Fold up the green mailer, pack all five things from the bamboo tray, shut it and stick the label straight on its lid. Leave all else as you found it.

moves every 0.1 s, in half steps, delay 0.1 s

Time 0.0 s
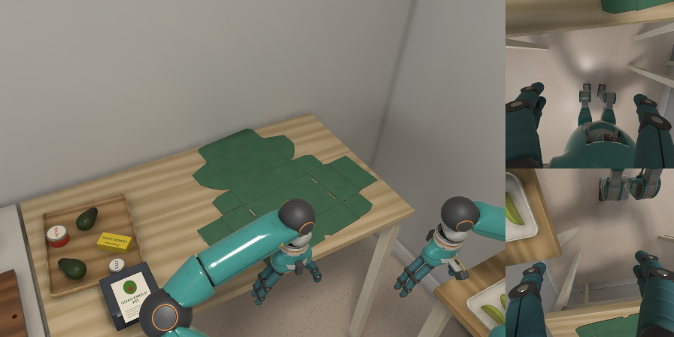C542 R612730413500600500406500465126t500425646i512574647m488574647e681697406 L525722401500600500594500535126t500575645i512426647m488426647e467684361

hold
R500496500 L500496500
R500490500e499496503 L500488500e499502507
R499480498e498490505 L501478497e500500511
R499470498e497480503 L501470497e500492511
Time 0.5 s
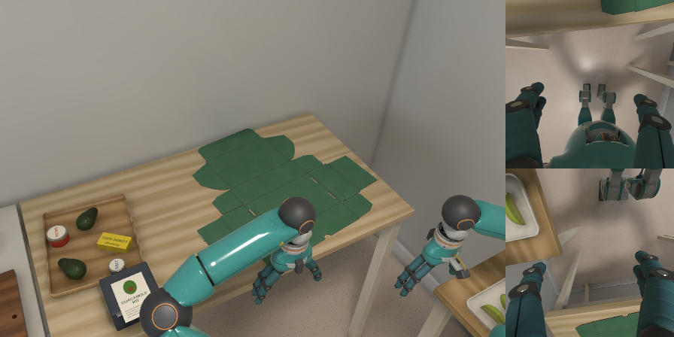C542 R612729413500600500406500465126t500425646i512574647m488574647e681696406 L525720401500600500594500535126t500575645i512426647m488426647e467684362

R502460499e497474503 L500462500e504484509
R502452499e495470504 L500452500e505476507
R500452500e495468504 L500452500e507474506
R500458500e496466502 L500458500e506472504
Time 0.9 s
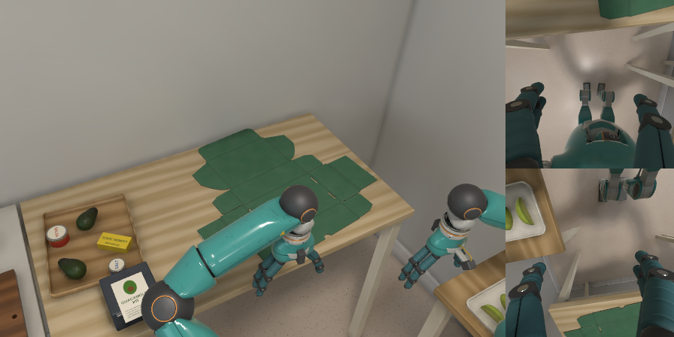C542 R612719412500600500406500465126t500425646i512574647m488574647e680691407 L526711401500600500594500535126t500575645i512426647m488426647e468681363

R498462501e498466501 L500462500e504470500
R500464500e499466498 L500464500e504470498
R500464500503500501500e500470500 L500464500e504472500
R500460500e498468501 L500460500503500501500e504470500
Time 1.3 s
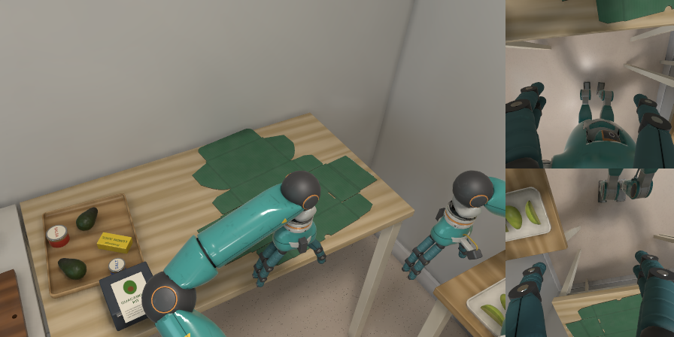C542 R612711412500600500406500465126t500425646i512574647m488574647e680684407 L526703401500600500594500535126t500575645i512426647m488426647e469675364

R500460500500500500500e498466501 L500460500e504466498
R500458500e497464499 L500458500500500500500e504466498
R500462500e499466498 L500462500e504468498
R500464500e499466498 L500464500e504468498
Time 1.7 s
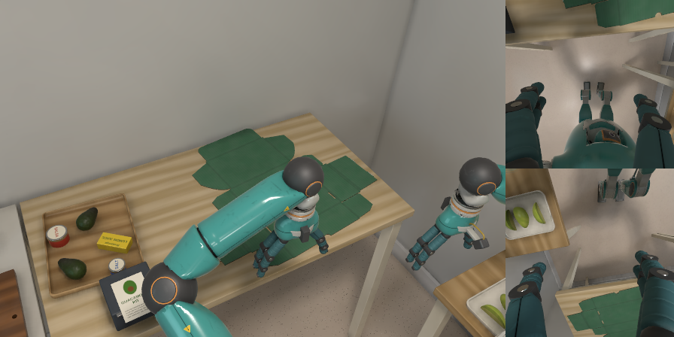C542 R612701413500600501406500465126t500425646i512574647m488574647e679675407 L526693401499600501594500535126t500575645i512426647m488426647e470666364

R500460500e497466499 L502460499e504466498
R499458498e497464499 L502458499e506464498
R499464498e501466497 L500464500e503466497
R500462500e501464497 L500462500e502464495
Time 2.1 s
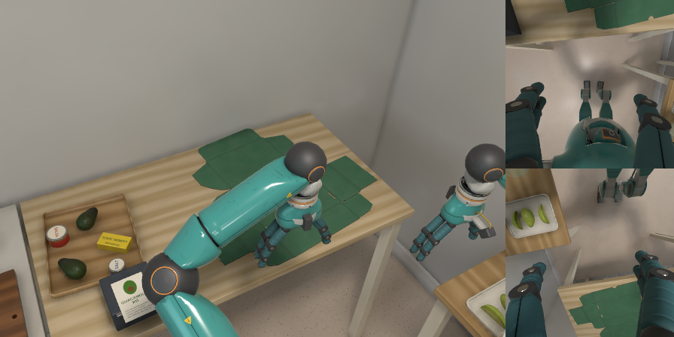C542 R612694412500600501406500465126t500425646i512574647m488574647e679669407 L526685401499600500594500535126t500575645i512426647m488426647e471661363

R500458500e500460496 L499458498e504460494
R500456500503500501500e500460496 L499456498e506458493
R500456500e499458494 L502456499503500501500e505458491
R502458499e501458493 L502458499e507458491
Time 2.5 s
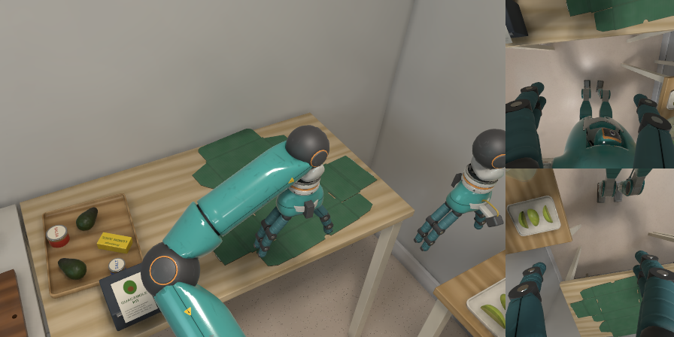C542 R612685412499600502406500465126t500425646i512574647m488574647e679661406 L526676400499600501594500535126t500575645i512426647m488426647e472652362

R502460499e501458491 L500458500500500500500e506456489
R500460500e501458491 L500458500e508456488
R497460499e501458491 L500460500e508456488
R500464500e500460489 L498466501e509460485
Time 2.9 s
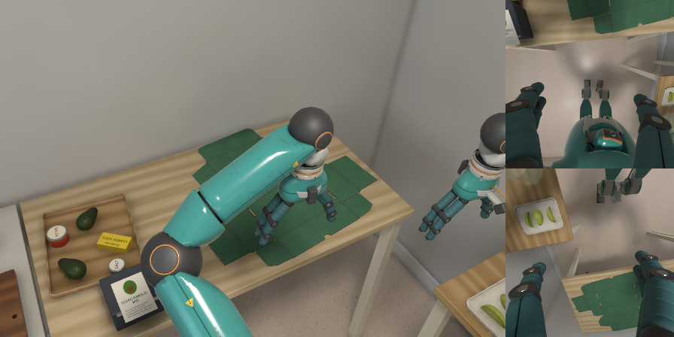C542 R612674412499600502406500465126t500425646i512574647m488574647e679649404 L526666400499600501594500535126t500575645i512426647m488426647e474640359

R499476503497500499500e500470489 L499476503e509468485
R499488503e498482494 L500490504497500499500e508480488
R500498504497500499500e497496499 L498498505e505494496
Re494510507 L497508503
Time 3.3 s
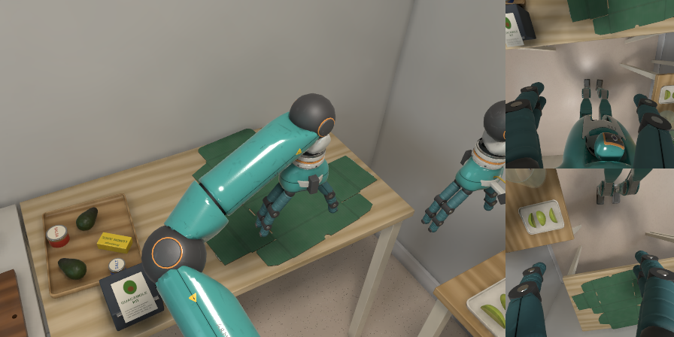C542 R612671412500600501406500465126t500425646i512574647m488574647e678645403 L526663401500600500594500535126t500575645i512426647m488426647e475636357

R498500501
L502492499
R501494497
L499498498500500500500
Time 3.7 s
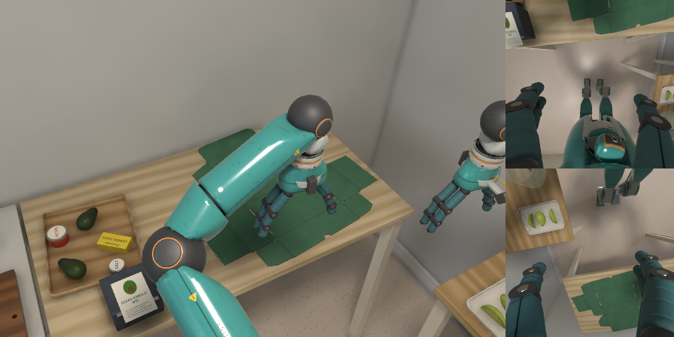C542 R612672413500600500406500465126t500425646i512574647m488574647e678646404 L525664401500600500594500535126t500575645i512426647m488426647e475637357

L500498500 B504499502
B515497505
B529495510
B542494515
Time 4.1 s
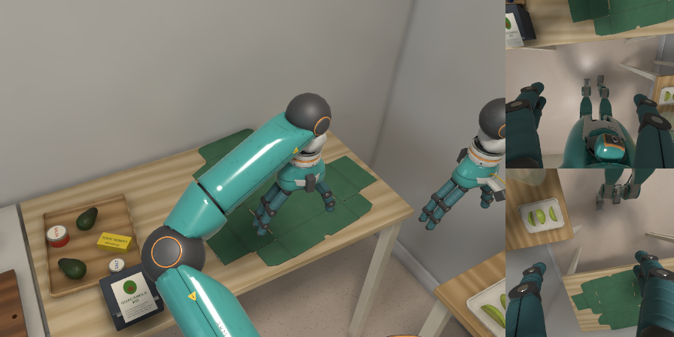C542 R610671416500600500407500464126t500425646i512574647m488574647e677646407 L524663403500600500593500536126t500575645i512426647m488426647e475637359

B552492519
B559491521
B562490522
B561490523
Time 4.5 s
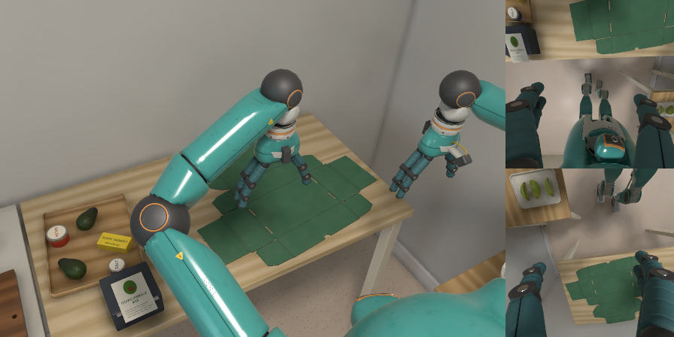C542 R599671441500600500409500459126t500425646i512574647m488574647e667646432 L514664424500600500591500541126t500575645i512426647m488426647e468637374

B557491521
B551492519
B542494515
B529496511
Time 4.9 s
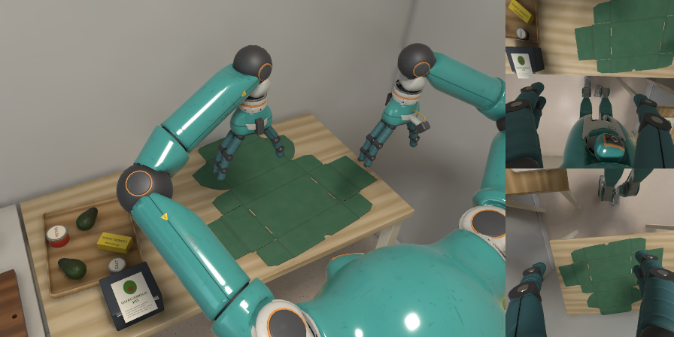C542 R584672468500600500412500453126t500425646i512574647m488574647e651646467 L500664445500600499588500547126t500575645i512426647m488426647e457637394

B515498506
hold
hold
hold
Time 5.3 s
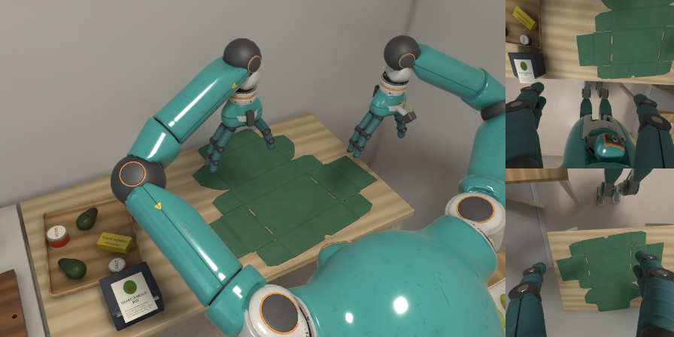C542 R582671471500600500412500452126t500425646i512574647m488574647e649646472 L498663447500600499588500548126t500575645i512426647m488426647e455637396

hold
hold
hold
hold
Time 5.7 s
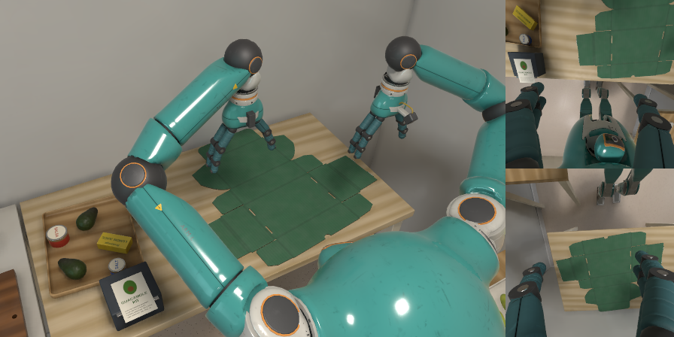C542 R582672471500600500412500452126t500425646i512574647m488574647e649646471 L498664447500600499588500548126t500575645i512426647m488426647e455637396

hold
hold
hold
hold
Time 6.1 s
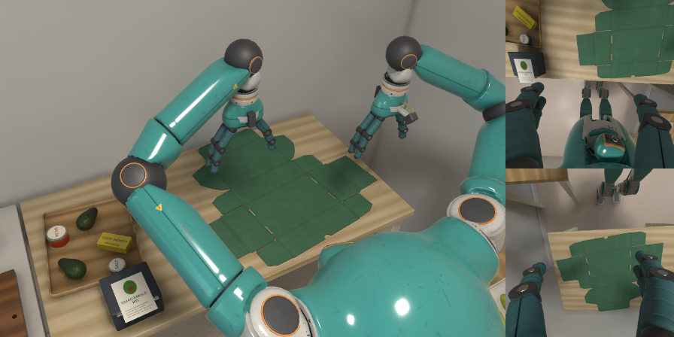C542 R582671471500600500412500452126t500425646i512574647m488574647e649646471 L498664447500600500588500548126t500575645i512426647m488426647e455637396

hold
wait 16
R505522511497498503500t500508500i500492500m500492500e525498487 L500494500t500492500i500508500m500508500
R510546524495498509500t500512500i500488500m500488500e542504477 L500490500t500488500i500512500m500512500e502488495
R516566537493496514500t500511500i500489500m500489500e554518473 L502492499t500489500i500511500m500511500e501486493
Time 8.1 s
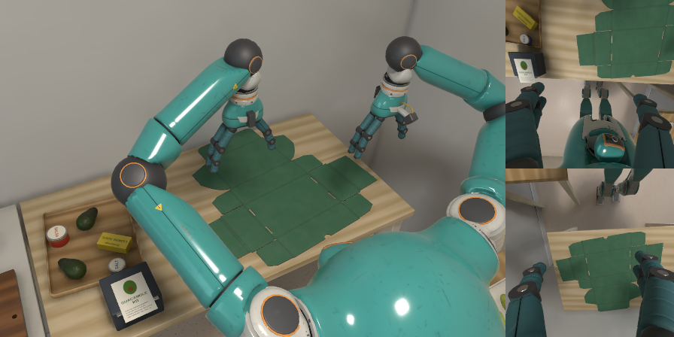C542 R583674472498600498413498451122t500430646i512569647m488569647e653646469 L498663447500600500588500548122t500570646i512431647m488431647e455636396

R518576542490496517500t500508499i500490499m500490499 Lt500491500i500511500m500511500
R521586548488496518500t500507500i500489500m500489500 Lt500493500i500511500m500511500
R521590550490494517500t500506500i500489500m500489500 Lt500494500i500511500m500511500
R521590550490494517500t500506500i500488500m500488500 Lt500494500i500511500m500511500
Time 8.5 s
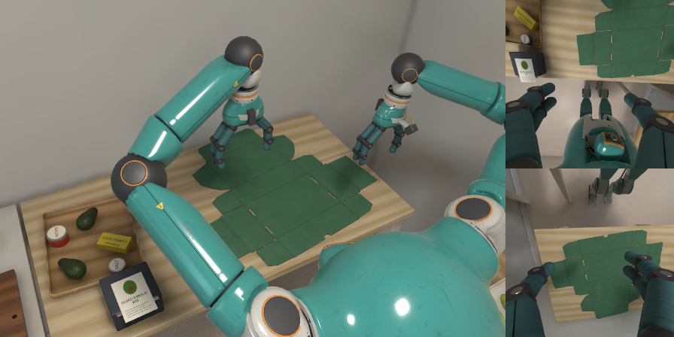C542 R586691481486599490415483449096t500441646i512554647m488554647e664652463 L499662447500600500588500548096t500558646i512445647m488445647e455635395

R521590548490496517500t500507499i500489496m500489496 Lt500494500i500511497m500511497
R521592548488496518500t500508500i500489492m500489492 Lt500493500i500511493m500511493
R521590548490494517500t500508500i500494494m500494494 Lt500492500i500505496m500505496
R518588547490494517500t500509497i500497496m500497496 Lt500491497i500504495m500504495
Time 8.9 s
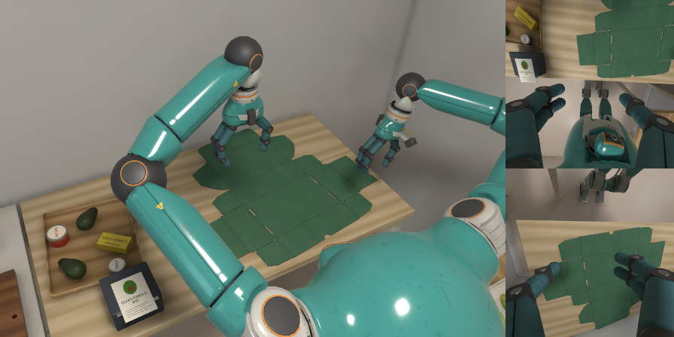C542 R590708490475595483420470448075t500449645i512541643m488541643e667656461 L499662447500600500588500548077t500552646i512458644m488458644e455635395

R516582543490496517500t500509493i500499498m500499498 Lt500491494
R515568535493496514500t500502499i500497498m500497498 Lt500495497i500502499m500502499
R511552526496498511500t500511502i500491498m500491498 Lt500489501i500509497m500509497
R506528515t500502496i500501500m500501500 L500498500t500498496i500500499m500500499
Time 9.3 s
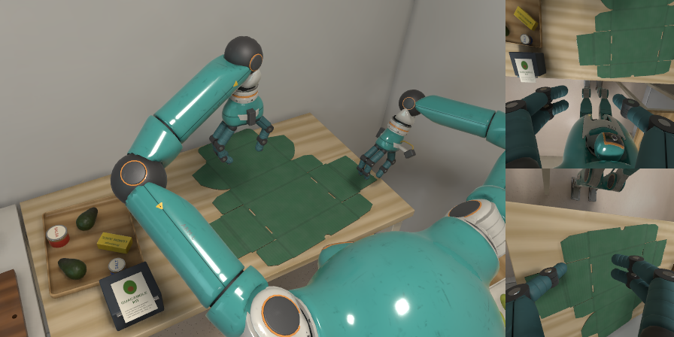C542 R594726500464590474427456448061t500458642i512536638m488536638e667666463 L499662447500600500588500548062t500541642i512463640m488463640e455635395

Rt500507497i500497500m500497500 Lt500493498i500504499m500504499
R500500500t500497496i500505501m500505501 Lt500504496i500495500m500495500
Rt500497497 Lt500503497
Rt500497498
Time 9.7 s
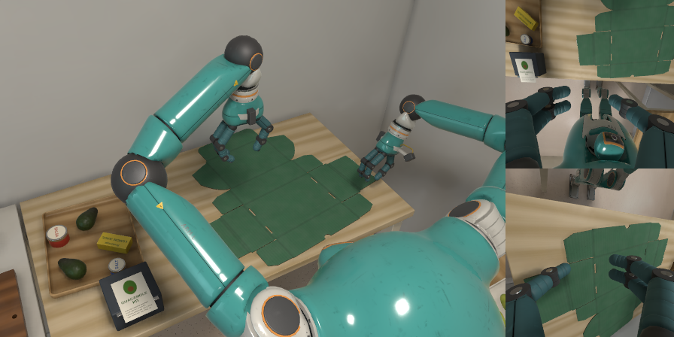C542 R594729501463589474427455448053t500464640i512535638m488535638e667667463 L499662447500600500588500548053t500536640i512466638m488466638e456634395

L503502501499500498500
L508506499500502496500
L514510498499504492500e497502497
L523514497498506486500e494504496
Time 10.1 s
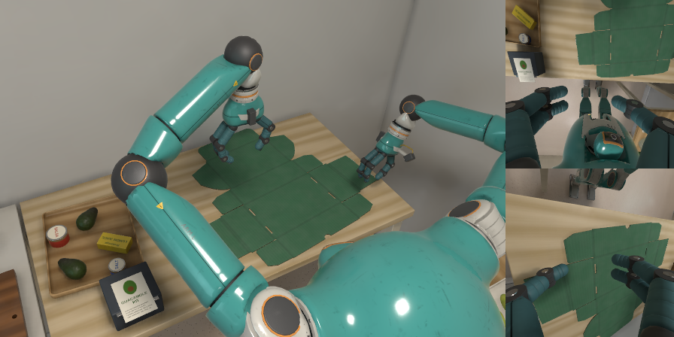C542 R594729501463589474427455448060t500461638i512538639m488538639e667667463 L499662447501600500588499547060t500539637i512462638m488462638e455635396

L533516497498508479500e492508497
L543522493495510474500e490514498
L552522490495510469500e489514496
L560520487496510465500e489514494
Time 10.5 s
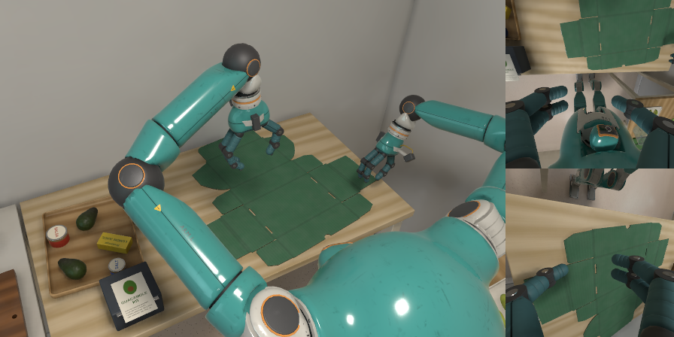C542 R594729501463589474427455448060t500461638i512538639m488538639e667667463 L506666446515599497590488543060t500539637i512462638m488462638e454637395

L565520485493510459500e486518493
L571512482493506453500e483522492
L575508481491504449500e483522492
L576498480490500446500e483522490
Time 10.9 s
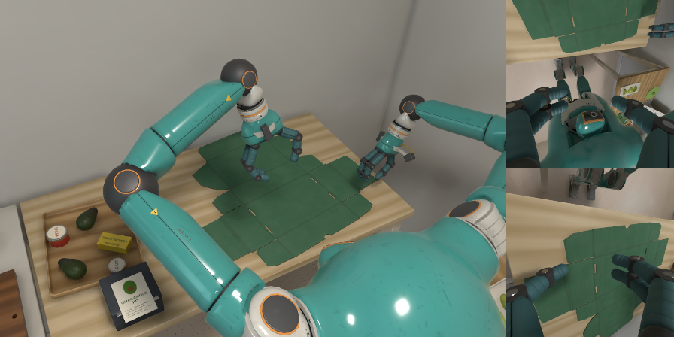C542 R594729501463589474427455448060t500461638i512538639m488538639e667666463 L521670443543590491585464538060t500539637i512462638m488462638e451640394

L575488483486494443500e482526488
L571480489485488439500e481528486
L565472498482482438500e480528485
L554468509478476440500e478532484
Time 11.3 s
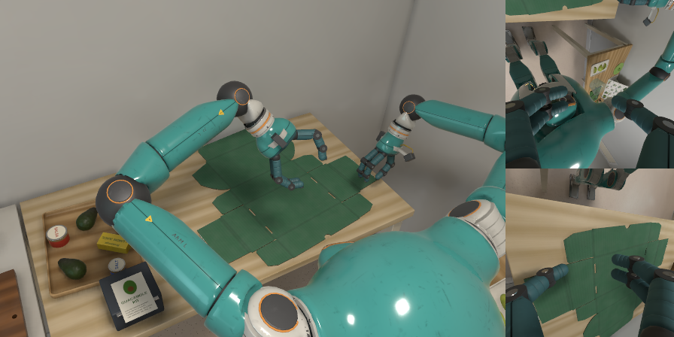C542 R594729501463589474427455448060t500461638i512538639m488538639e667666463 L540666439579559486558434548060t500539637i512462638m488462638e447646391

L540466522476468440500e479530483
L527468536473460442500e478530479
L511478550467454449500e481530480
R500500500 L495494563460448454500e481532480
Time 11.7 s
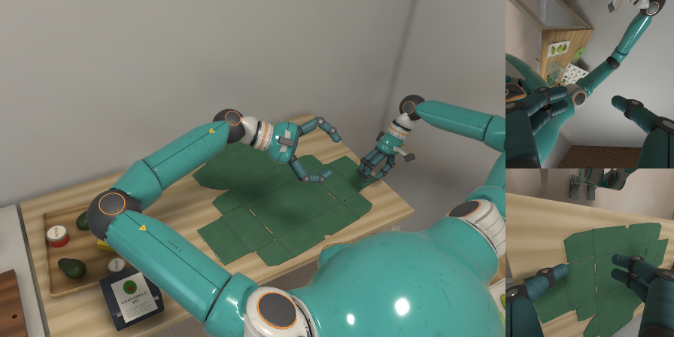C542 R594729501463589474427455448060t500461638i512538639m488538639e667667463 L549658445598519502512430570060t500539637i512462638m488462638e442653387

L482506573456444458500e483530481
L469516581445442463500e487530486
L461520586434444463500e492526492
L454532585427444462500e497526497
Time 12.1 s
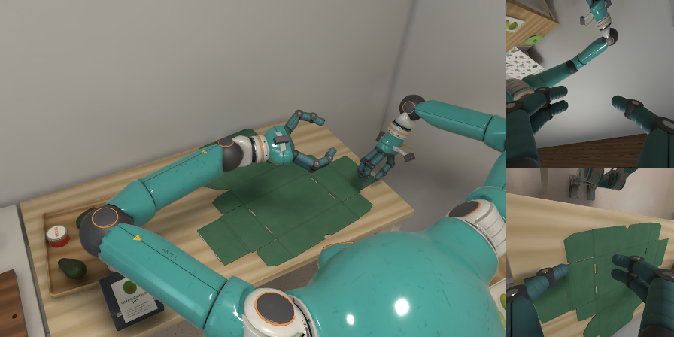C542 R594729501463589474427455448060t500461638i512538639m488538639e667666463 L545659460594500535469456584060t500539637i512462638m488462638e440657384

L450552576424446465500
L447570560424448470500
L448590542423450472500e497526499
L451602523422454477500e497528499
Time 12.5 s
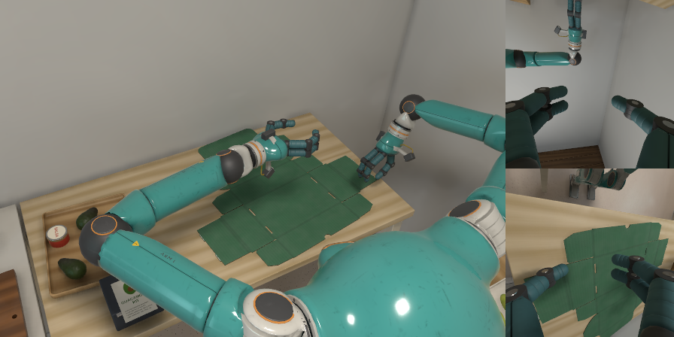C542 R594729501463589474427455448060t500461638i512538639m488538639e667666463 L534670476573507567432515572060t500539637i512462638m488462638e439662384

L456608504424458480500e497524499
L462608484426464484500e499520498
L469610468427466488500e499518498
L475602452431470491500e499516498
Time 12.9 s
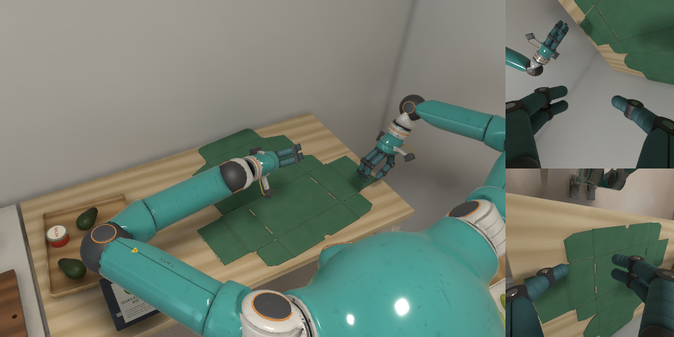C542 R594729501463589474427455448060t500461638i512538639m488538639e667666463 L523696477552543573422558521060t500539637i512462638m488462638e439668383

L480594443436474493500e499516498
L482582438440478498500e499514498
L487570434445482500500e500510500
L491560434452486499500e500510500
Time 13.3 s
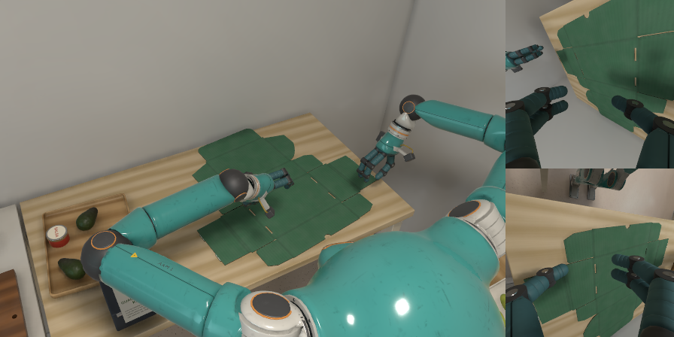C542 R594729501463589474427455448060t500461638i512538639m488538639e667666463 L519714466543569558424562482060t500539637i512462638m488462638e438671382

L493550438456488499500e500510500
L494536446463490501500e502508499
L495528454470494502500e502508499
L497520462477496501500e501506502
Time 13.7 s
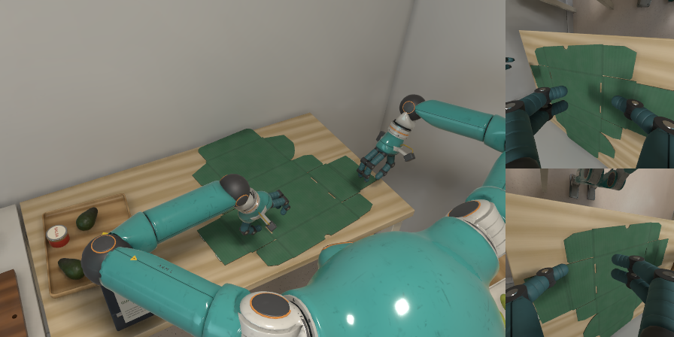C542 R594729501463589474427455448060t500461638i512538639m488538639e667666463 L517726451538585535427551455060t500539637i512462638m488462638e438674382

L497516473483496501500e501504502
L498508486490498502500e501502502
hold
hold
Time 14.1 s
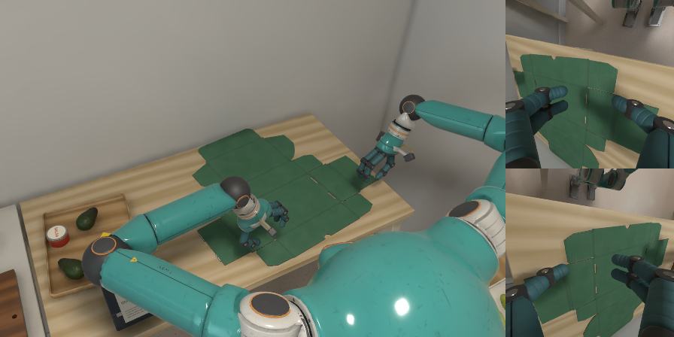C542 R594729501463589474427455448060t500461638i512538639m488538639e667666463 L517728446537589527428546448060t500539637i512462638m488462638e438674382

hold
L500500500
R500502500 L500502500
R497524499500498500500 L500524500
R495550498 L503550501
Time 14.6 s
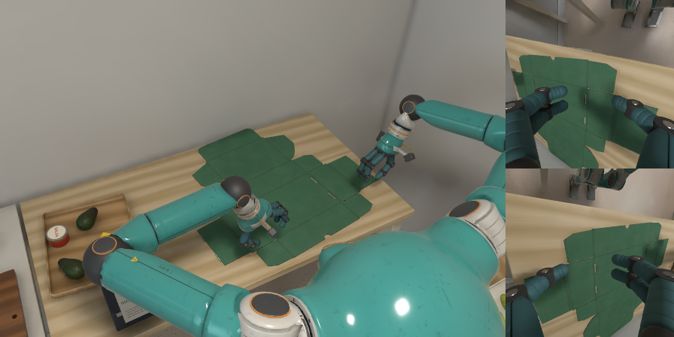C542 R594729501463589474427455448060t500461638i512538639m488538639e667667463 L517729446537589526427545448060t500539637i512462638m488462638e439675382

R495570498 L503572501
R496576500498500501500 L503578503
R497566499 L503570501
R497548499e492516506 L500550500
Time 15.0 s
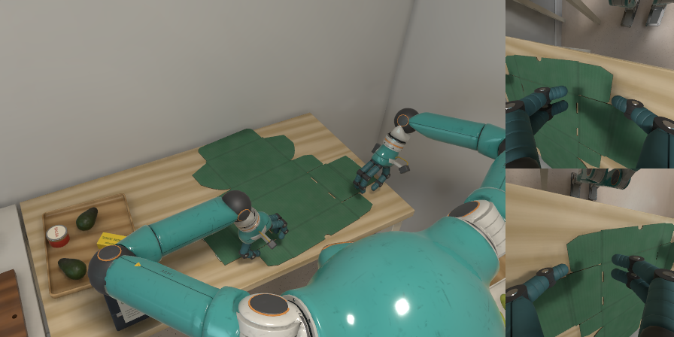C542 R593744501463589473428454448060t500461638i512538639m488538639e665675465 L517744446537589526427545448060t500539637i512462638m488462638e440685382

R500526500e498504501 L499526498
hold
hold
Rt500499500 L501502502499500498500
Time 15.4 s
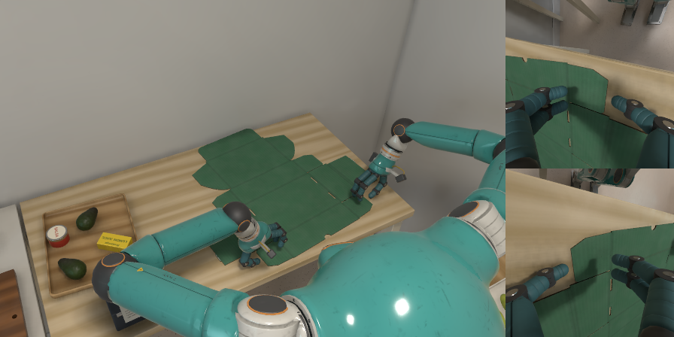C542 R593749501463589473428454448059t500462637i512538639m488538639e664676465 L517749446537589526427545448060t500539637i512462638m488462638e440687382

Lt500501501
L500500500
hold
R500502500t500498501 L500502500
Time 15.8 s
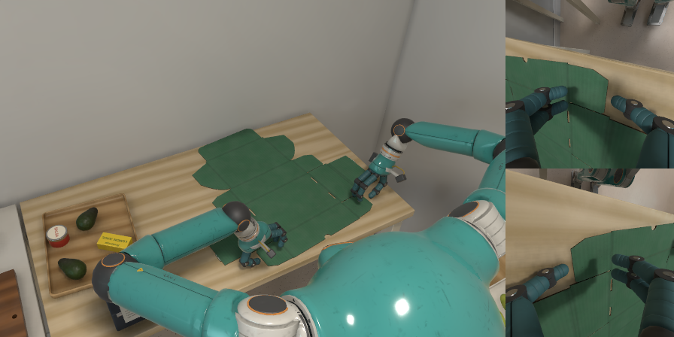C542 R593749501463589473428454448059t500462637i512538639m488538639e664676465 L517749446537589526428546448059t500538637i512462638m488462638e440687382

R500504500 L500504500
R500506500t500497501
R500508500 L503506501t500502501
R493506494 L507506506
R487506490t500496501 L513504510t500503501
R481506486t500496501 L519504514
R480506485 L519504514
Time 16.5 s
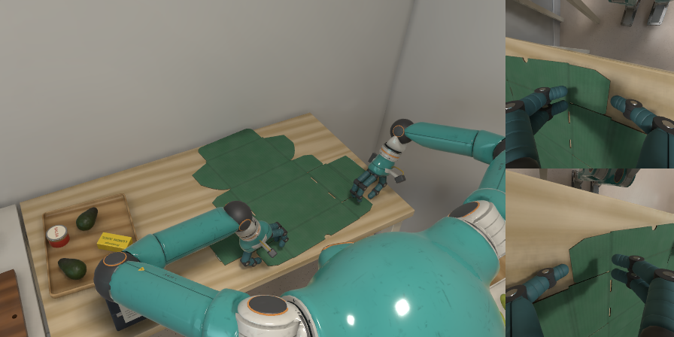C542 R592749500464589474427455448059t500462637i512538639m488538639e664676465 L518749447537589526427545448059t500538637i512462638m488462638e441687383

R484506489t500496502 L513504510t500503502
Lt500503502
hold
Rt500499502
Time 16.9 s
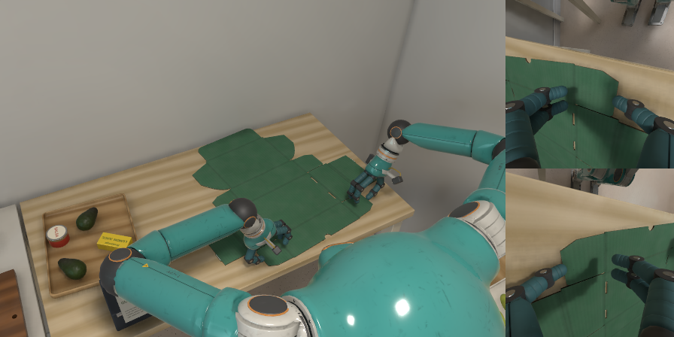C542 R590749499464590474427456448062t500459637i512538639m488538639e664676465 L520749448536590526427545448061t500540637i512462638m488462638e443688386

hold
R489504490 L510502509503500497500t500501502
R485498485495498504500t500500502 L516498513t500500502
R485496485 L516494513t500498501
R489494490t500505501 L513492510t500495500
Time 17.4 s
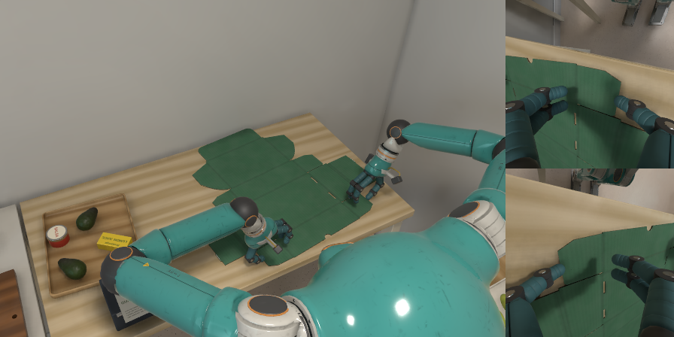C542 R589747498464590474427455448066t500454639i512538639m488538639e664675466 L521748449536590526427544448066t500545638i512462638m488462638e444687387

R492488491t500508500 L510486509t500492500
R492482492t500510499 L507478506t500490499
R492484492t500513498 L505480502t500488499
R489492490t500514497 L502492499t500486498
